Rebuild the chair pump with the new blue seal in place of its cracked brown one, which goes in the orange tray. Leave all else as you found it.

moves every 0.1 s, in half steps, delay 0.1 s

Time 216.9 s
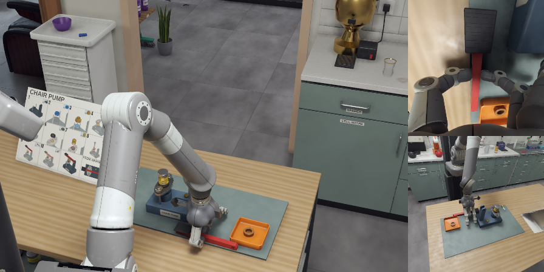C533 R497813578503600509539491592012t500481658i530623658m500517660r470623658e451665531

R500428500t500511494i500492506m500484492r500492506
R501408498t500512493i500492506m500484492r500492506
R500398500t500513493i500492505r500492505
R500394500500500500500t500513492i500492505m500483491r500492505
R499394502i500492505m500483490r500492505
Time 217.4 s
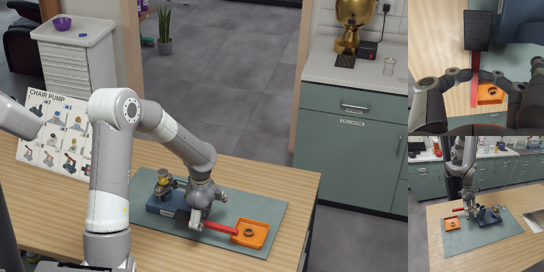C533 R497789578504600509539490592008t500482659i530609669m500514660r470609668e445653515

R494396509i500492505r500492505
R486404520i500492505r500492504
R469424541499498502500i500493503r500491504
R452446563e476506512
R441474578497498501500e471518536
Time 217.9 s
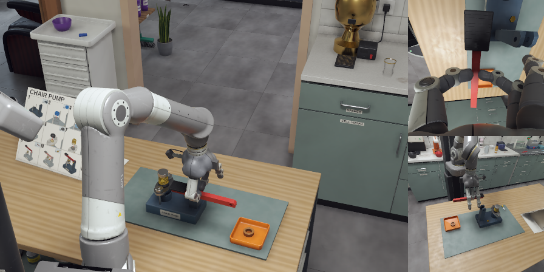C533 R494766583503599510538490592008t500483658i530599675m500514660r470598674e443648506

R435494582497498501500i500498501r500498501
R437500583499498502500
R438500581
R436502580501498503500
R439504577
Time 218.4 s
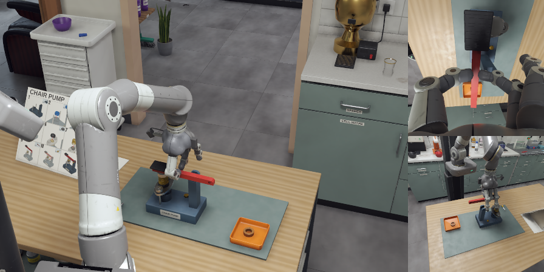C533 R474763607502600508537492593008t500483658i530595676m500514660r470594676e434657521

R453512563502498501500
R465516544502498501500
R483510521
R496502505
hold
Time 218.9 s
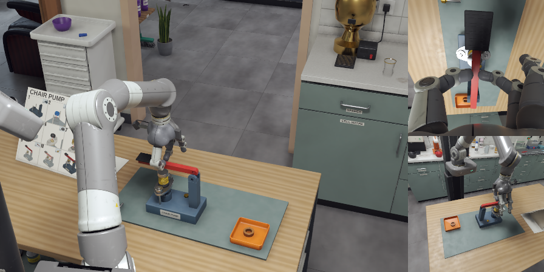C533 R465767620501600507536493593008t500483658i530595676m500514660r470594676e432662528

hold
hold
hold
R500504500500498500500
R499510502498496499500
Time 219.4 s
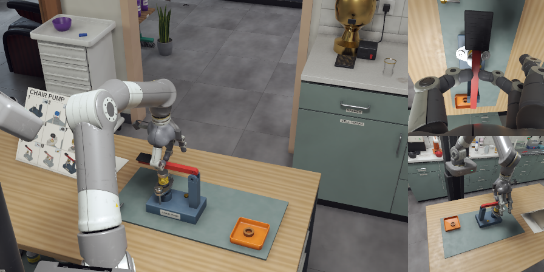C533 R465766620501600508536492593008t500483658i530595676m500514660r470594676e432662528

R499514502
R500514500
R503518499
R502522501
R500522500
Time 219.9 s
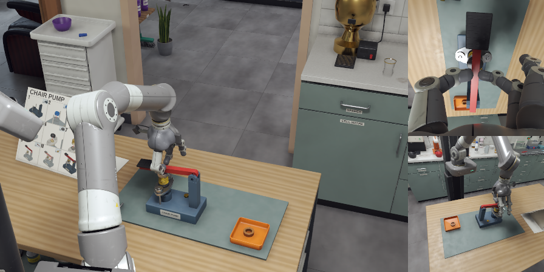C533 R465772620501600507535493593008t500483658i530595676m500514660r470594676e432664530

R500520500
R500520500500498500500
hold
hold
Rt500506497m500490495
Rt500500501m500499500
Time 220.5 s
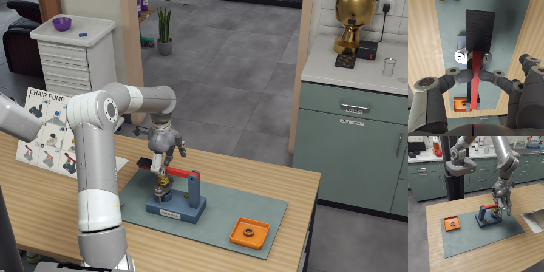C533 R465772620501600508535492593009t500483657i530595676m500515659r470594676e432664530

R500514500t500498500m500501500
R498506499t500497500m500503501
R496482499500498500500t500496500m500504501
R492456499500494500500t500492500i500509496m500509501r500509496
R483452495499480502500t500490501i500519490m500510501r500516492
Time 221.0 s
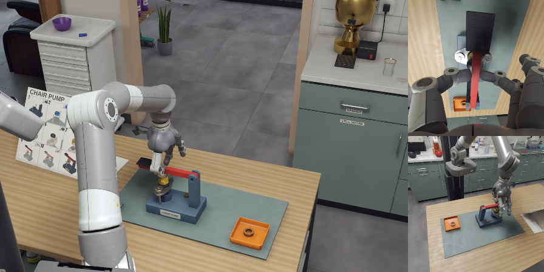C533 R464770620501600508533492594016t500479657i530595676m500518659r470595676e432663529

R471470493497468501500i500519489r500517491
R464484494497466503500i500514490r500516489
R462494492499466504500i500510492r500515489
R464498492499464504500i500510492r500511491
R464502492497464503500r500507494e496498499
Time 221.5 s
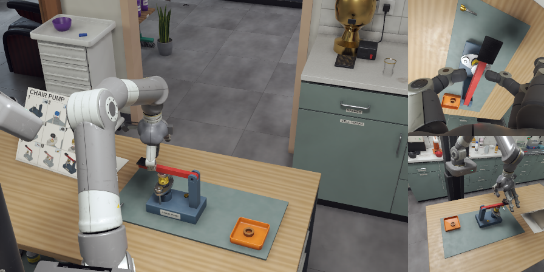C533 R454764618496600506501494600034t500470657i530620661m500527660r470621660e433659524

R464506494497464501500e494500500
R462508493499464502500i500501499e499498497
R467504491499466504500e503498499
R467504491499466504500
R464506494499464504500i500502498
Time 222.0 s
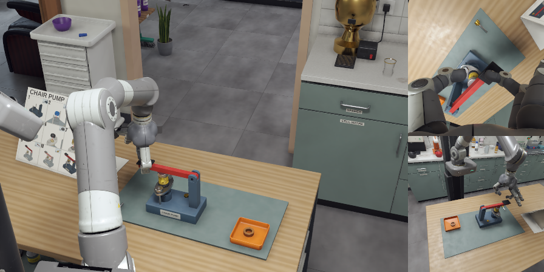C533 R446765616493600503470495595034t500470658i530623659m500527660r470624657e433659524

R462506493499464504500
R466506493499466504500
R466506493499466504500
R464506494497464501500
R464508494497464501500
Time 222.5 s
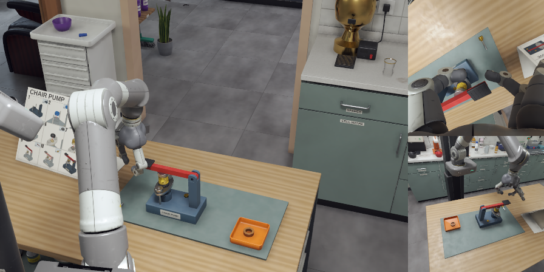C533 R434767614490599498436495577034t500470658i530623659m500527660r470624657e433659525

R464510492499466504500
R464514492499466504500
R464520492499464504500
R464530492499466504500
R464548492499468502500
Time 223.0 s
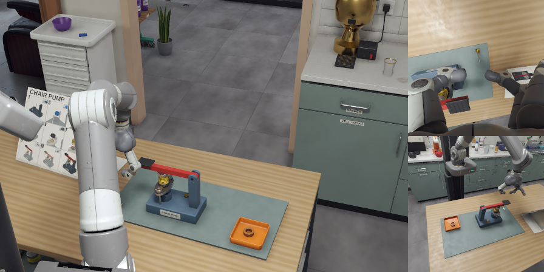C533 R425771612489599493416494554034t500470658i530623659m500527660r470624657e432661526

R470568495499470502500
R482586497499480502500
R492598499e489538539
R500600500e489540539
R500594500e494540536
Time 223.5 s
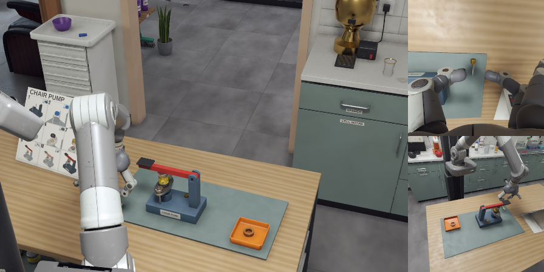C533 R419796611489599490407494537034t500470658i530623659m500527660r470624657e430671537

R500576500
R503552499
R503524499
R501506498
R500500500500500500500
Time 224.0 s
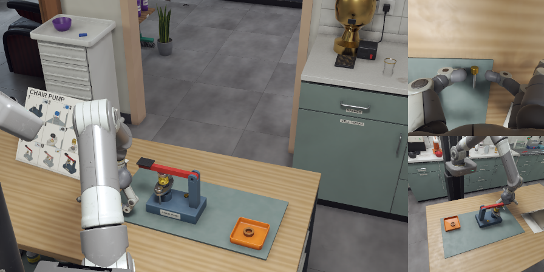C533 R420808611489599490408493538034t500470658i530623659m500527660r470624657e429676542

hold
hold
R500514500500498500500t500504500i500502498m500496500
R500528500t500505500m500495500
R501530503500498500500m500495500
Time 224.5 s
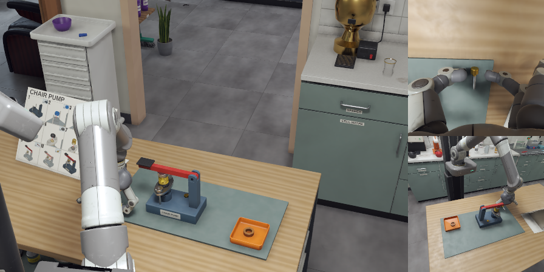C533 R419812611489599490407494537029t500472658i530622659m500525660r470624657e429678543

R501518503t500504500m500495500
R501508498m500495500
Rt500503500m500495500
Rt500503500m500495500
Rt500504500m500495500
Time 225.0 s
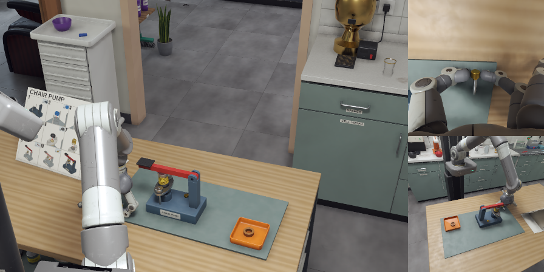C533 R420814611489599490407494536018t500476658i530622660m500518660r470624657e430680545

Rt500504500m500495500
Rt500500499m500499499
Rt500502498i500501499m500495497r500498502
R500500500t500505496i500497502m500490494r500495505
R500490500t500508496i500494505m500487493r500493506
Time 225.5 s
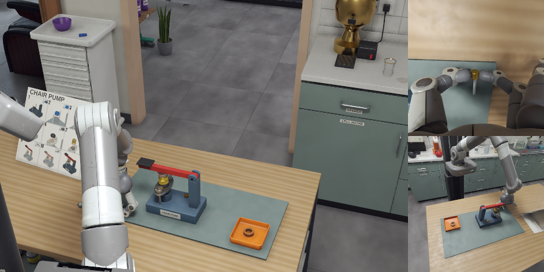C533 R420814611489599490407494536013t500478657i530620661m500514660r470623658e430680544

R500480496i500493506r500492506
R498464484t500508497i500494504m500487494r500492506
R499450476i500495503r500492506
R513428479501500503500i500495503r500492505
R534414485504500506500t500508496i500493504r500492505
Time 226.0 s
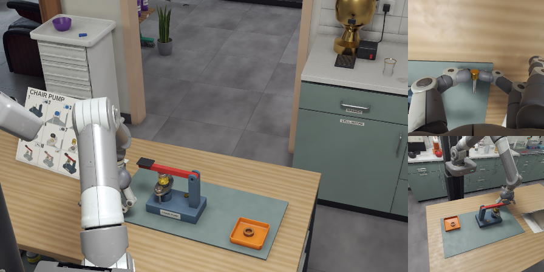C533 R419805607489599490407493536011t500479658i530609669m500514660r470612667e430674540

R560420485507500509500i500492504r500492505
R582436478508502512500i500493504r500492505e549454453
R593452477509502514500i500494503r500492504
R596460475509502514500i500494503
R598464474509502514500m500487493r500496502
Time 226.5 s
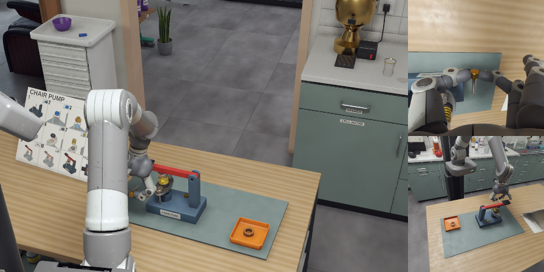C533 R439786602478598499409480536011t500479658i530600674m500514660r470599674e442660526

R598464474511502515500i500496501r500496502
R598464474511502515500
R598464474510502513500
R596466475510500513500
R591472476509500514500
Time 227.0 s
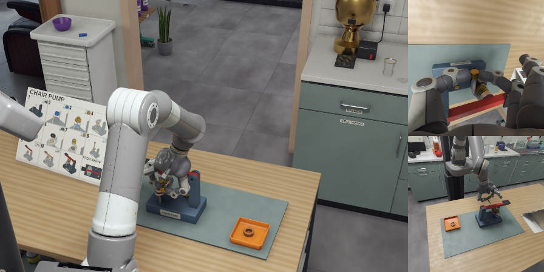C533 R469775595464593511413463533011t500479658i530594676m500514660r470595677e460654514

R576490481508502512500
R557508486507502509500
R528510494
hold
R498500499
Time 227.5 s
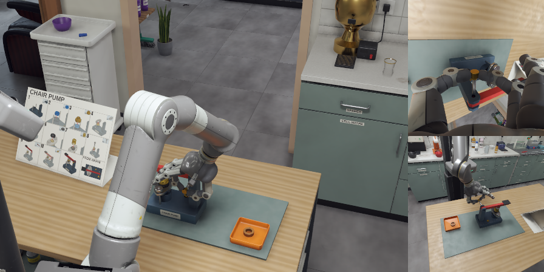C533 R481775592457589516417454532011t500479658i530594676m500514660r470595677e468655513

hold
hold
R503500503
R503500508
R505500509
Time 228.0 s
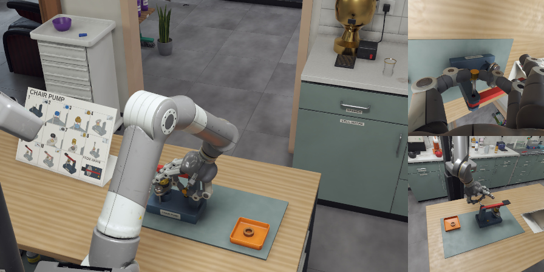C533 R482775592458589516417455532011t500479658i530594676m500514660r470595677e468656513

R505498509
R503498508
R503500508e494504509
hold
R499500502
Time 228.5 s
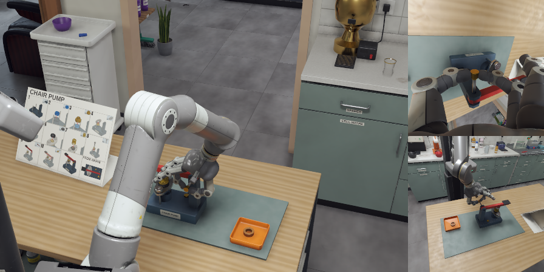C533 R483775594458589516417455532011t500479658i530595676m500514660r470595677e468657515

hold
hold
R502500505
R504500510
R504500512
R504500510
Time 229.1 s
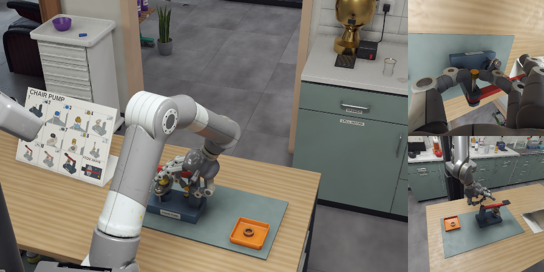C533 R483775596458589516417455532011t500479658i530595676m500514660r470595677e469657516

R502500505
hold
hold
R503498508
R507498516
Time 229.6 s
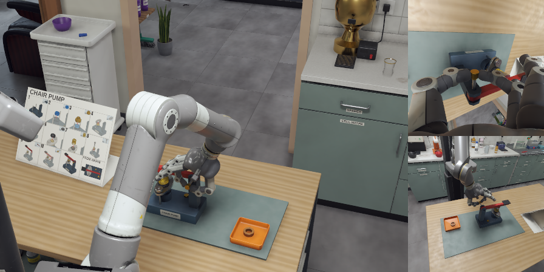C533 R484775597458589516417455532011t500479658i530595676m500514660r470595677e469658517

R508500518
R506500517
R506500517
R506500517503500499500
R504500512
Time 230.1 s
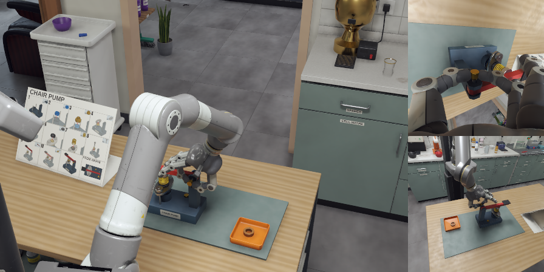C533 R486775602458589516417455532011t500479658i530595676m500514660r470595677e470661520

hold
R500498500500500500500
hold
hold
hold
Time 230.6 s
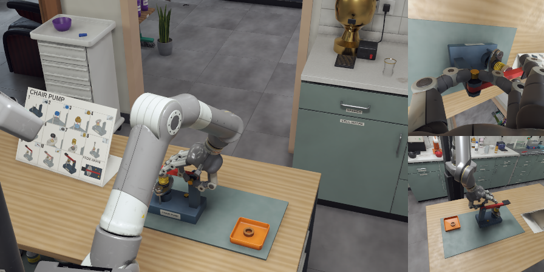C533 R486775603458589516417455532011t500479658i530595676m500514660r470595677e471661520

Rt500506498m500490495
R500498500t500502499m500496498
R500496500t500499500m500501500
R501492498t500498500m500502500
R503482486t500497500m500503500
R501468475t500495500m500504500
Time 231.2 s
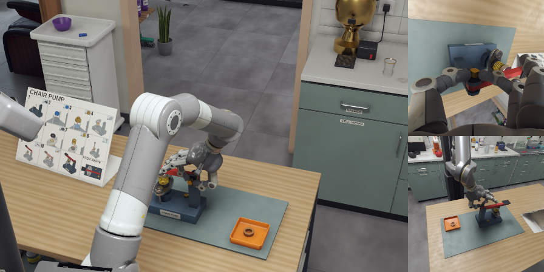C533 R486774603458589516417455532014t500478658i530595676m500515660r470595677e470661520

R495446470t500488501i500513493m500514500r500515492
R488432476t500484505i500520489m500521505r500522487
R485438483t500485509i500518490m500520509r500522486
R487454489t500489507i500517489r500515489
R493476495i500511492r500510492
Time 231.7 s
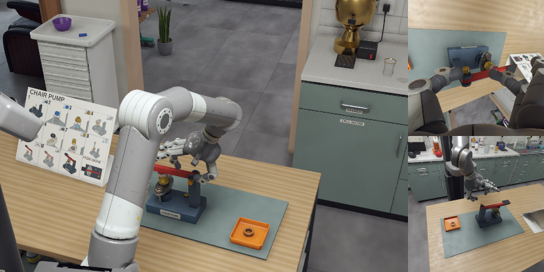C533 R484759596459589517416455532053t500461664i530614666m500537667r470616664e466654510

R498492499i500508494m500502501
Rt500499501i500503497
Rr500502498
hold
hold
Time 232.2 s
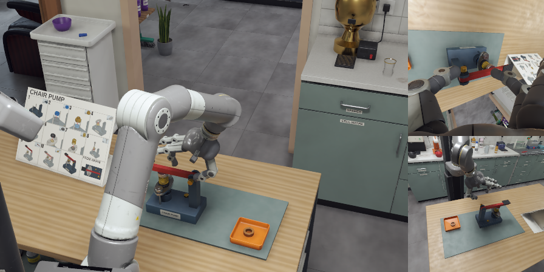C533 R483757596458589516417455532060t500457668i530624658m500540669r470624658e465653509

hold
hold
hold
hold
hold
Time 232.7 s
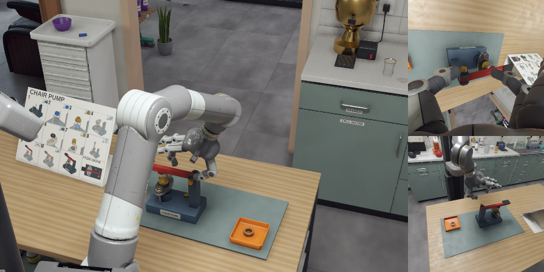C533 R483757596458589516417455532060t500457667i530624657m500540669r470625657e465653509

hold
hold
hold
hold
hold
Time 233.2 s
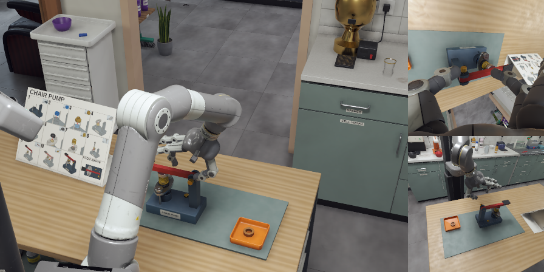C533 R483757596458589516417455532060t500457667i530624657m500540669r470625657e465653509

done
